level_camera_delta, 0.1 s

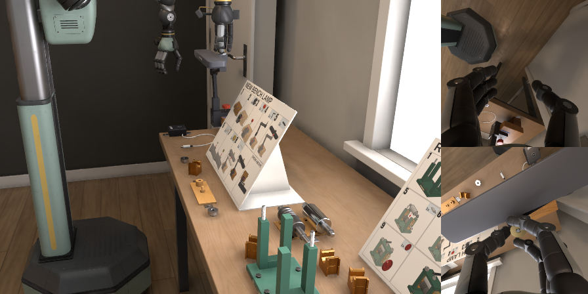R 6 197 1530, -1 100 1, 16 -1 99, 26, tips 0 -15 144, 23 -3 139, 0 28 148, -23 3 141. L -236 348 1982, 0 100 1, 72 0 69, 61, tips 0 40 145, 23 -38 146, 0 -38 146, -23 -38 146. Base. Camera 557, 0 35 94, 100 0 0

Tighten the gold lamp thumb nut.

R500500501500500500515t500488501i500526506m500506499r500516504 L500500500500500500501t500500500i500500500m500500500r500500500 B500500500
